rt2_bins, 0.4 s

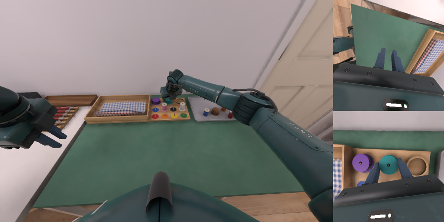R 676 -40 37, 48 12 -87, 27 -96 2, 47. L 317 311 152, 15 0 -99, 99 0 15, 18. Base. Camera 113 -4 437, 75 -3 -66, -4 -100 0

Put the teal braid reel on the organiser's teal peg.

0 128 128 128 128 128 128 111 128 128 128 128 128 128 213 128 128 128
